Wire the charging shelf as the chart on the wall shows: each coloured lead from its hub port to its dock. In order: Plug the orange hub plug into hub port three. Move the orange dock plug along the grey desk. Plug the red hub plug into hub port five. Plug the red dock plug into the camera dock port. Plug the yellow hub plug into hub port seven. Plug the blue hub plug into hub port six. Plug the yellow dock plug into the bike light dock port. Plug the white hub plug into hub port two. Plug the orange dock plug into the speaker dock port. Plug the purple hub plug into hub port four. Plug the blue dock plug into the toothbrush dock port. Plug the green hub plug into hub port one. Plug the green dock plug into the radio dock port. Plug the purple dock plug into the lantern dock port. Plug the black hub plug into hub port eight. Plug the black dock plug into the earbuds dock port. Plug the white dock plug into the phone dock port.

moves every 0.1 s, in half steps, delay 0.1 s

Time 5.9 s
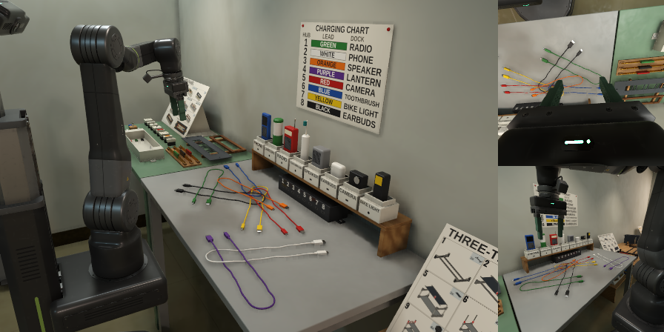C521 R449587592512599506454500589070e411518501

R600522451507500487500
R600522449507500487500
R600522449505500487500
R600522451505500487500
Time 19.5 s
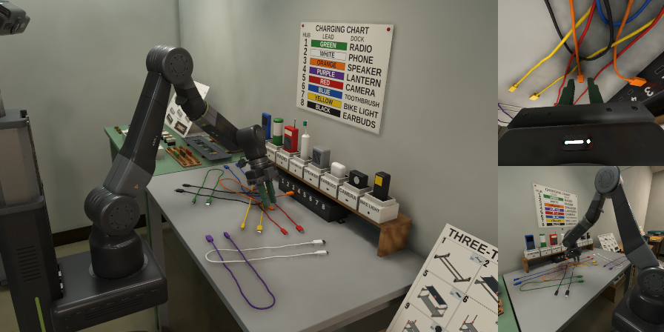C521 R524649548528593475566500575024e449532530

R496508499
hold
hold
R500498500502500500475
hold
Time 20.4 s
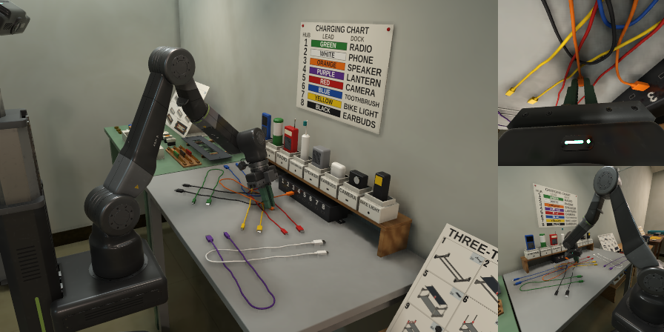C521 R524651548528593475566500575011e450532531

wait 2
R496476499
R488454498500504500500
R462442494498518498500
R437444491495532495500
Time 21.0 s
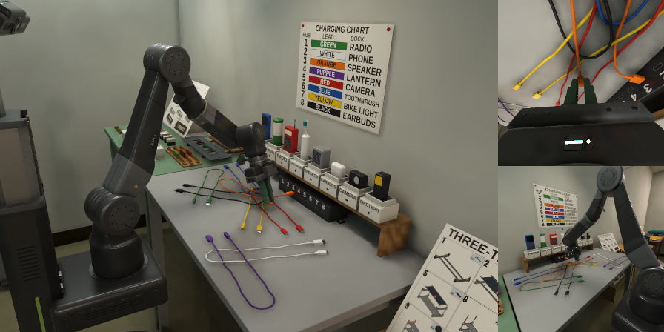C521 R520643548527593474570500571011e444529527

R415460486491542494500
R403484484491548496500
R401514486491550496500
R409534487491546496500
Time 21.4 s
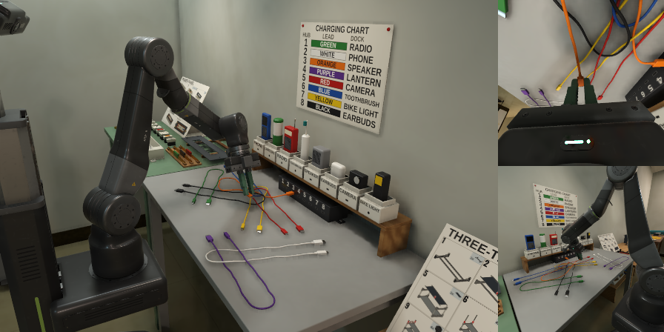C521 R500639545520589460590500543011e435526526

R435546490494534499500
R462548494498520500500
R482542496
R494528499500502500500
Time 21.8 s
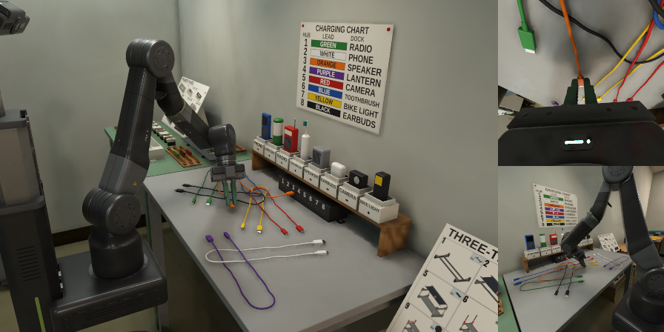C521 R491649544513588454596500527011e436528532

R498514498
hold
hold
hold
R498500500500500500513
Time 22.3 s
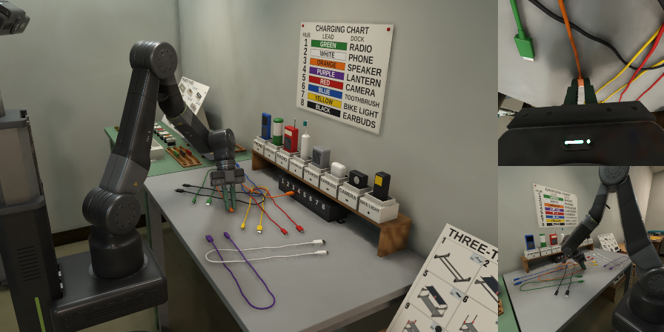C521 R490651543513588454596500527011e437529533

hold
hold
R500498498
hold
hold
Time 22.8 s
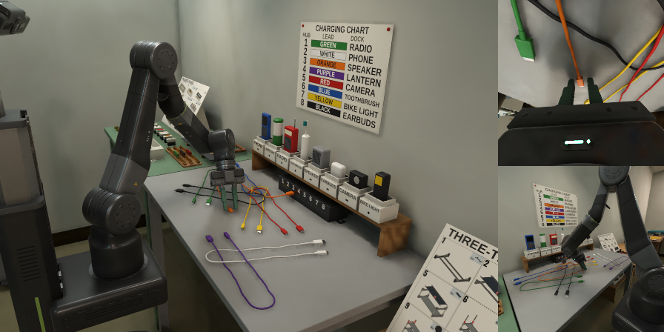C521 R490651543513588454596500527024e437529533

hold
hold
R500476498
R508452493500500500504
R537450477
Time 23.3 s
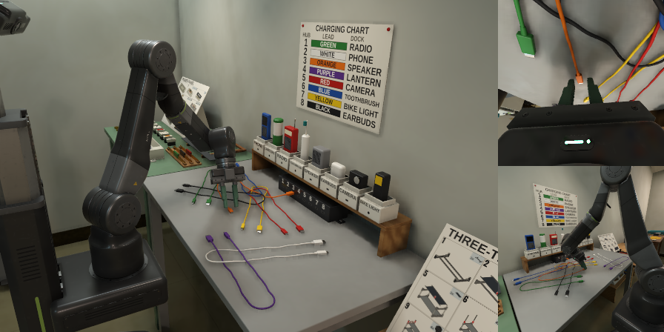C521 R491646543513588454596500527024e435527530

R569460461
R586470450
R589476447
R591484447
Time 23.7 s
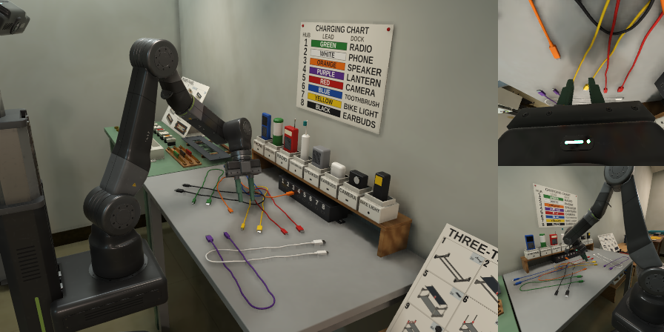C521 R508639534513588454596500527028e441527525

R593490448500498500500
R595498446
R593506446
R588514449
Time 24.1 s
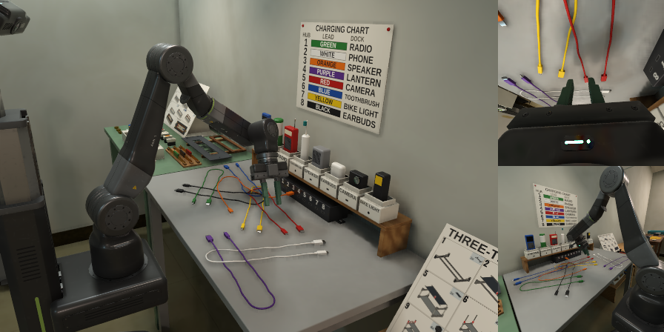C521 R529638522512588455596501527028e453531523

R583516454500498498500
R563512464
R537506477
R518502492
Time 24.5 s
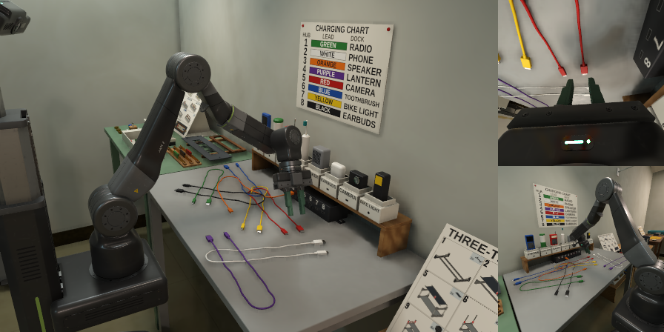C521 R543641514513588455596500528028e463536521

R507502497
hold
hold
hold
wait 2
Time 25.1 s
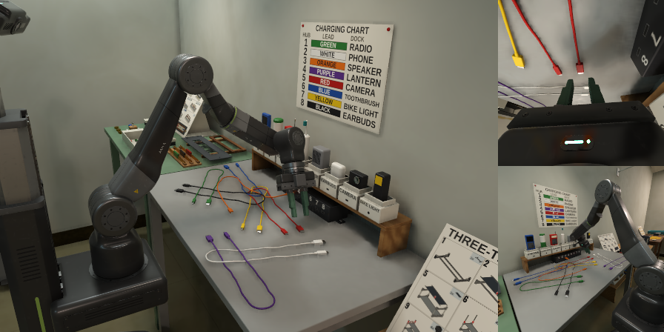C521 R544641514513588455596500528028e464537521

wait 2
R498512500500498500500
R498524500
R498534498500498500500
R498538498
R498532500500498500500
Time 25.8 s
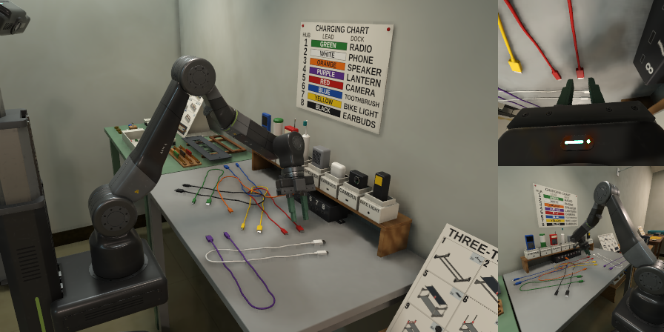C521 R544647514514588455596500530028e467539523

R498520500
R498508500
hold
hold
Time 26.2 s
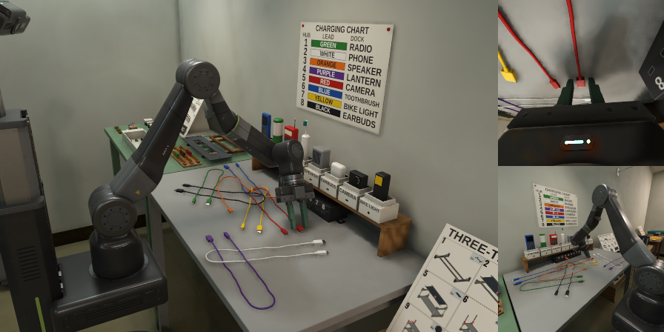C521 R544651514514588455595500530028e468540523

R498498500500500500472
hold
hold
hold
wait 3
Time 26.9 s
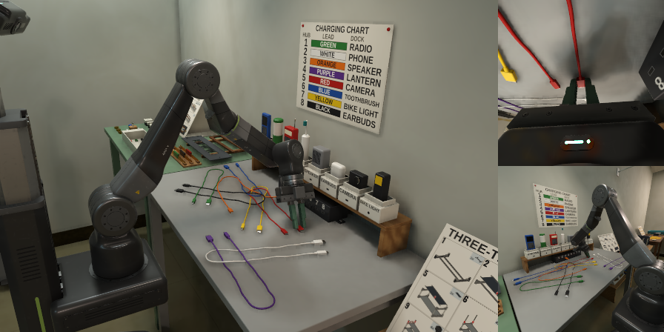C521 R544651514514588455595500530015e468540523

hold
R498476500
R498452502500498500500
R497430505500488500500
R497424514500476500500
R497442526500460500500
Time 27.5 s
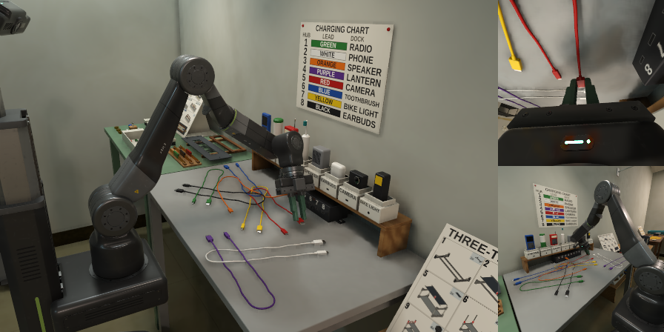C521 R544640515517588456593500536015e460534520

R497470534498444500500
R496486538498438498500
R494488540500438498500
R492492539502438500500
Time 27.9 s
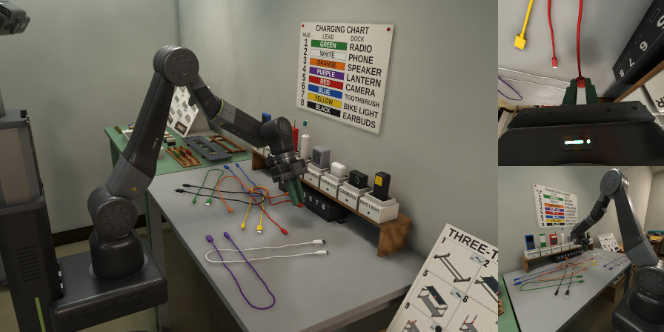C521 R543634523534588466570500571015e451529518

R493496542500436500500
R493498542500436500500
R491502541500438500500
R492508539502438500500
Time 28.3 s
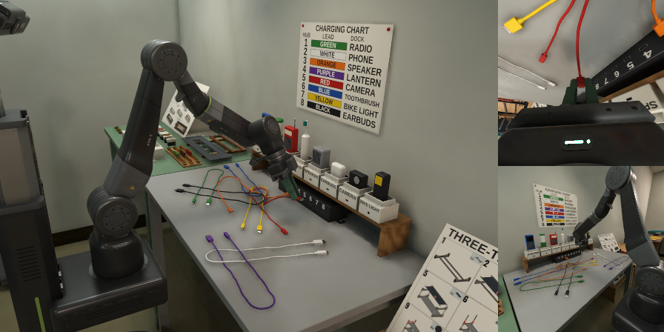C521 R542633532545588485529501596015e446526516

R491512541502438500500
R491512541500438498500
R489516541500438498500
R494524540500442500500
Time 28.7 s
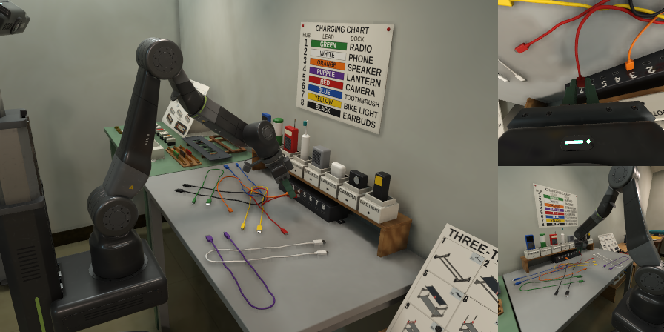C521 R540636541548588508482501598015e445526515

R502532537500450500500
R514540530500468500500
R523540519
R524526513
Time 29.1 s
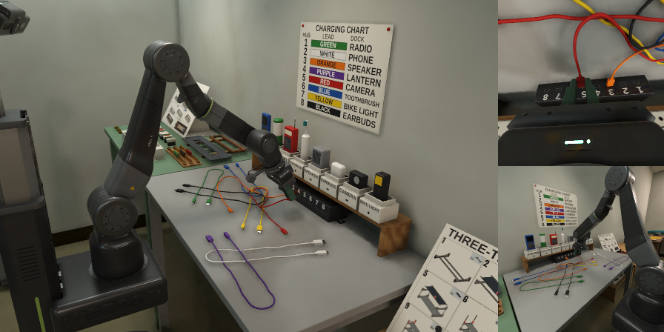C521 R542644548543588522454500589015e452530519

R518510510
R509502506
hold
hold
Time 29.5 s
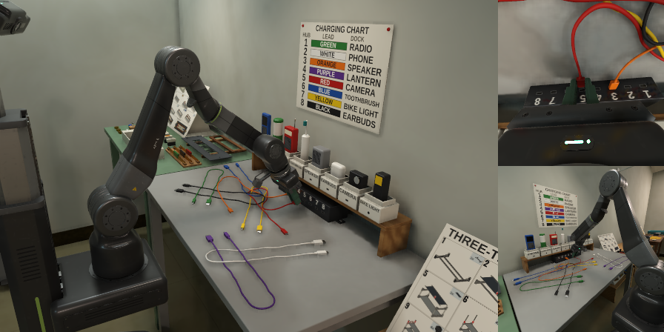C521 R546646550543588522454500589015e455532520

hold
R505498503
R511496504500500498500
R511498504
R507498504
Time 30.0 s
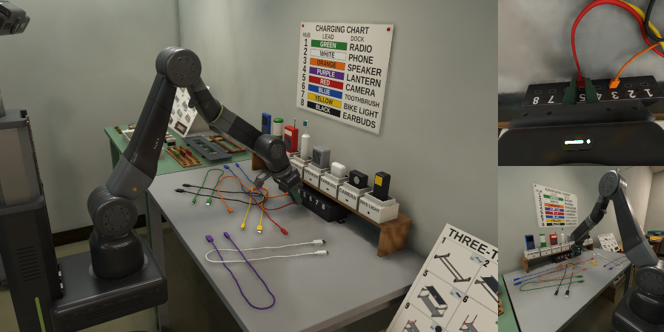C521 R548646551544587522454501589015e456532521

R509498506
R513498507
R517498508
R519498508503500496500
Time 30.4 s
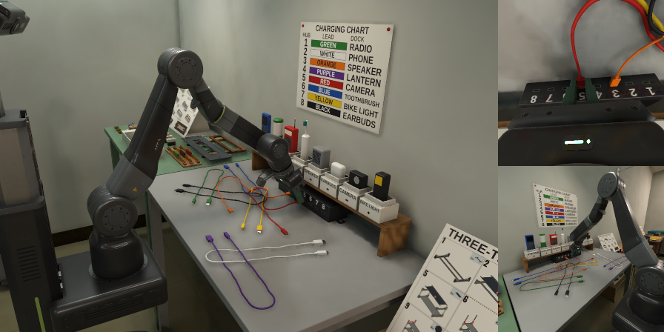C521 R549646552543588522454501589015e458533521

R517498508
R511498504501500496500
hold
hold
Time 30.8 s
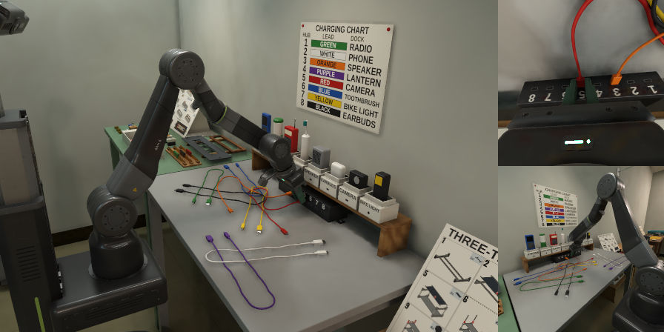C521 R550646553543588522453500589015e458534522

R506498501
R500498500
R498498498
R496498497
hold
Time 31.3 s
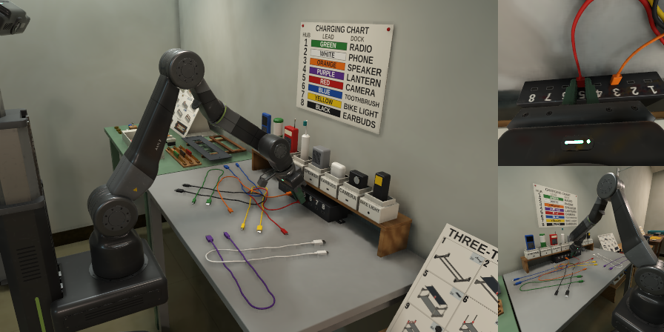C521 R550646553544587523453500588015e458533521

hold
R498498498
R500498498500500500510
hold
hold
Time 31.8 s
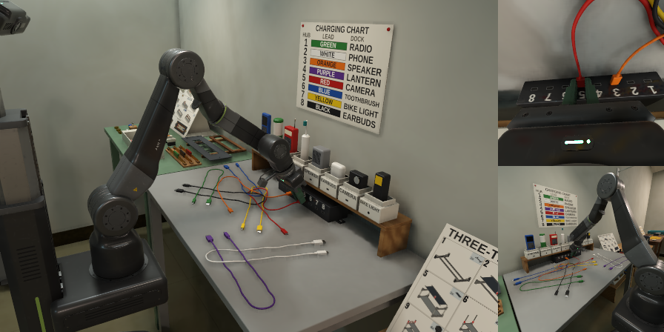C521 R550646552544587523453500588015e458533521

hold
hold
hold
hold
hold
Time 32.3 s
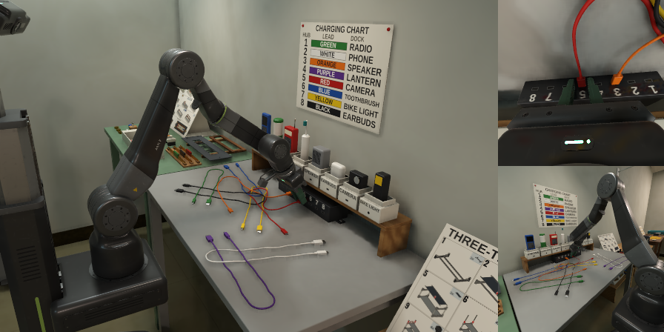C521 R550646552544587523453500588025e458533521

R487480495
R476464487500504500500
R474462470500524500500
R476470456500544500500
R478478448500556500500
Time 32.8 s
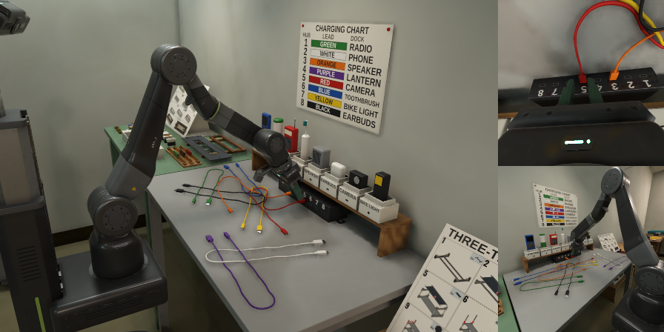C521 R546640548546587517465500594025e450529518

R480486447500560502500
R482492447500562502500
R482492447500562500500
R480494447500562500500
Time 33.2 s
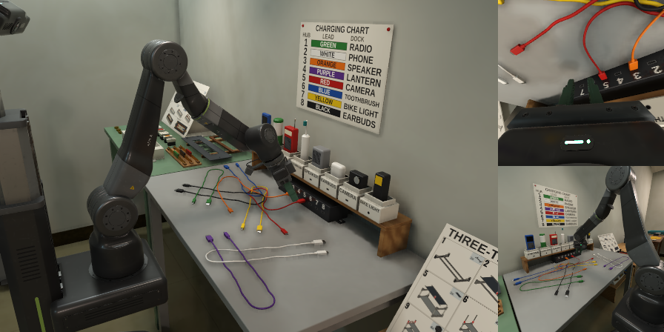C521 R542637536548588495509500600025e447527517

R480498447500562500500
R480504447500562500500
R480506447502562500500
R478508448502562500500
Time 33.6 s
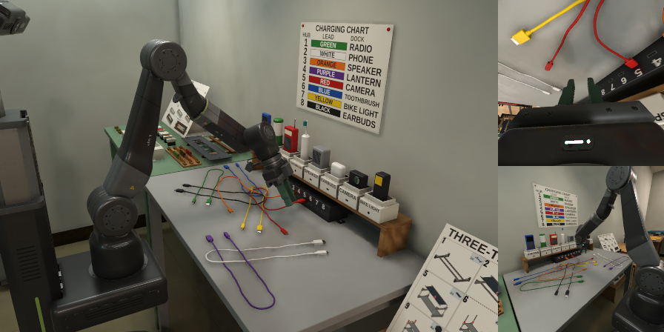C521 R538637525541588474553500585025e448528517

R478510450500562500500
R479512453500560502500
R481512455500554502500
R485508466500540500500
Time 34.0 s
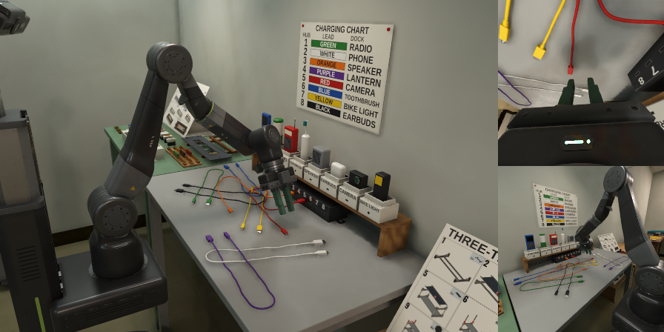C521 R534640514524588460585500552025e453530517

R488504481500524500500
R494500491500512500500
R497500495
R498500498500502500500
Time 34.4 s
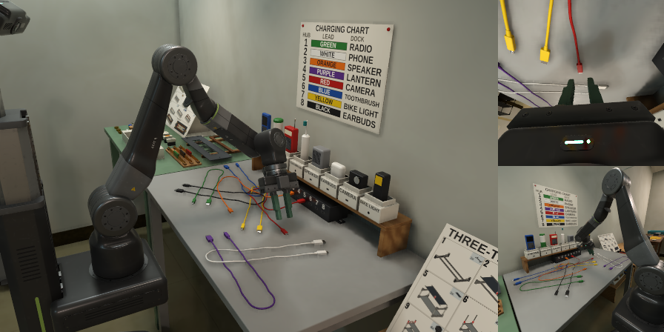C521 R532641510518588456593500537025e454530517

R498498500
hold
hold
R498512500500498500500
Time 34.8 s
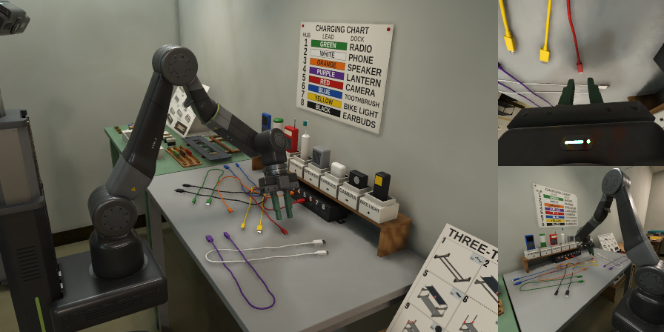C521 R532641510517588456593500537025e454530517

R498524500
R498534498500498500500
R498538498
R498532500
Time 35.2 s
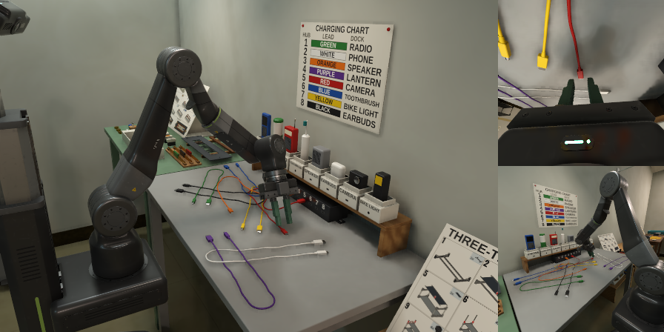C521 R532648510517588456593500538025e458533519

R498520500
R498508500
R498502500
hold
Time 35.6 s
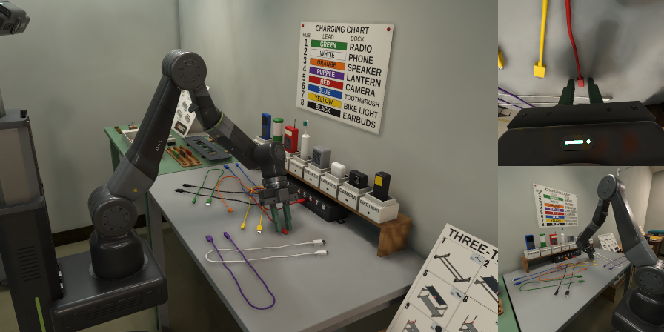C521 R532651510518588456593500538025e460534520

R500498500500498500475
hold
R498498500
hold
hold
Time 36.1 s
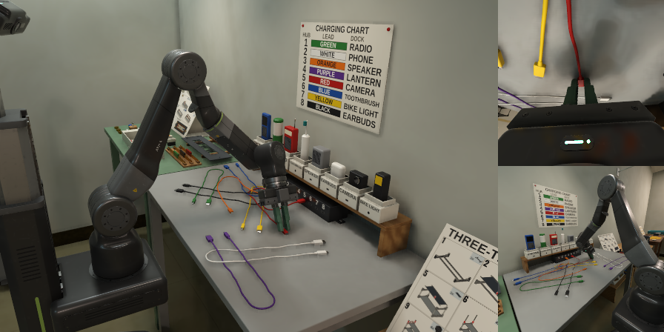C521 R532651510518588456592500539011e460534520

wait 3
R498472500
R500444498
R507424495500486498500
R518420492500470500500
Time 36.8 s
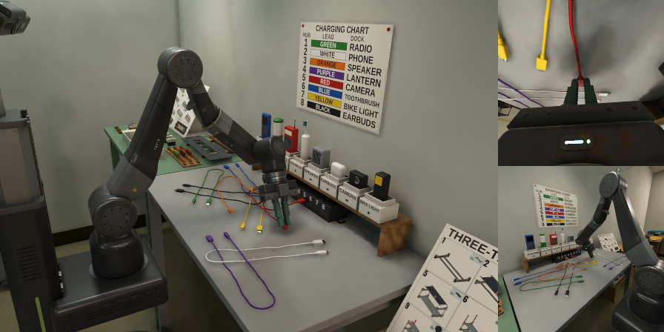C521 R532643510519588457592500540011e453530517

R529436488500454500500
R538460485498440500500
R542470484498432498500
R542470486498432498500
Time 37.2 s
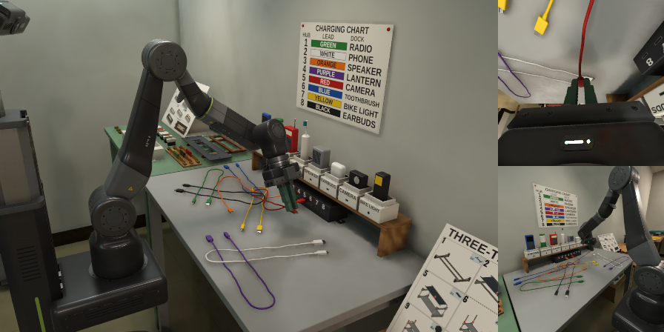C521 R539631507534588467570500572011e446526510

R540468486498432498500
R538470485498432498500
R538470485500432498500
R537472487498432500500
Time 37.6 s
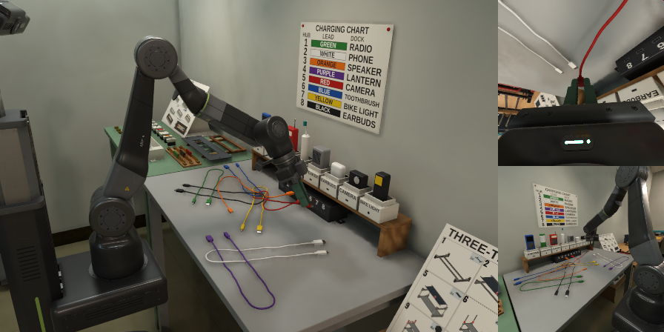C521 R548625504547587488525500597011e444524504

R537474489498432500500
R537480489500432498500
R539492492500434498500
R544504497498442498500
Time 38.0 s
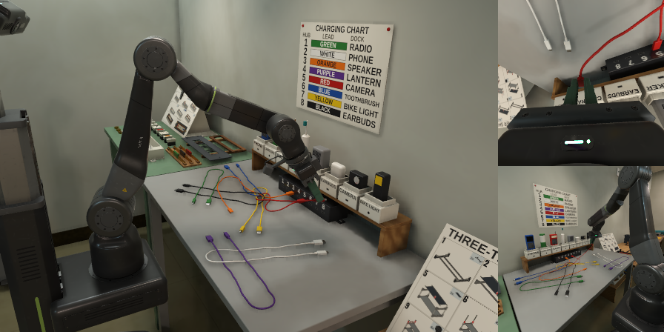C521 R557620502548587512475500597011e449526499

R547516510498464500500
R547522520500484500500
R537516520
R525506515
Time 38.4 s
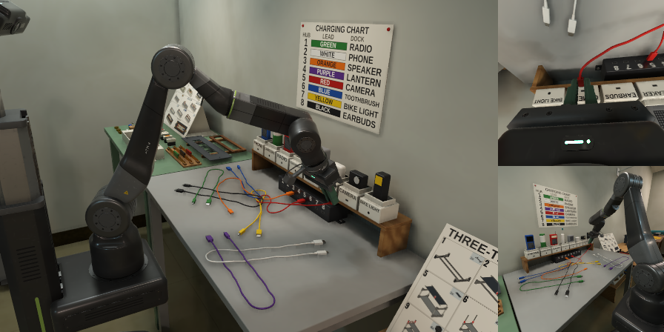C521 R567624504544587523453500588011e460531499

R512498509
hold
hold
hold
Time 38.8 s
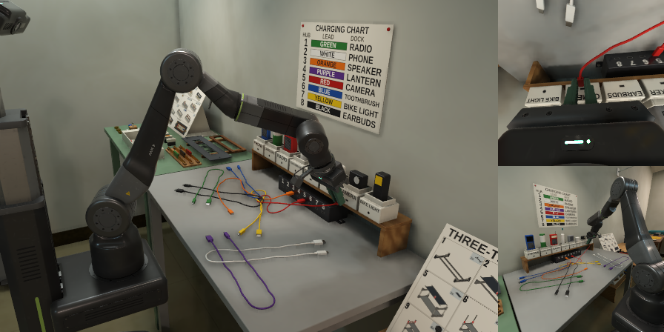C521 R570624505544587523453500588011e461531500

R504498503500500498500
R509498506501500496500
R509498508501500496500
R507496506
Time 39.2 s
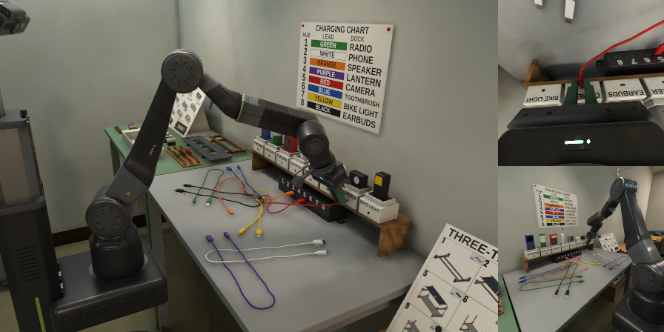C521 R572625506546586523453501588011e462532500

R509498506
R511498506
R516498510
R518498510
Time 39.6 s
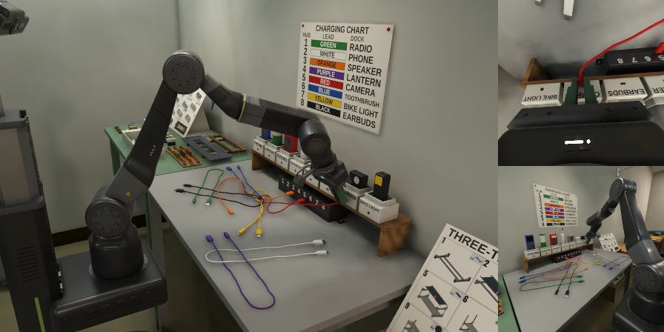C521 R573624507544587523453501588011e463533501

hold
hold
hold
R506498501
R500498500
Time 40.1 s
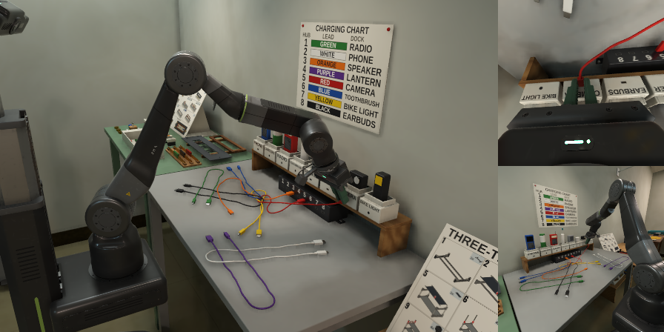C521 R573624507544587523453501588011e464533501

R498498500
R496498499
hold
hold
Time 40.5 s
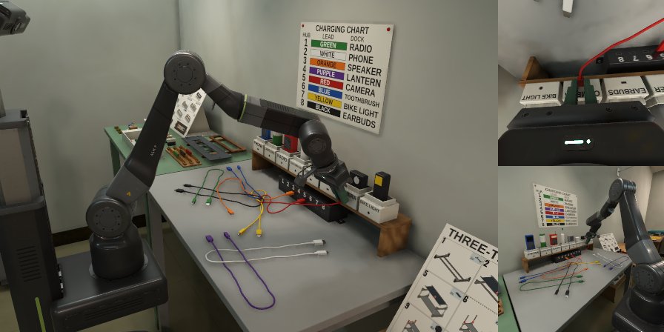C521 R573624507546586523453501588011e463533501

hold
hold
R495496497
hold
hold
R496496497
R498496500500500500510
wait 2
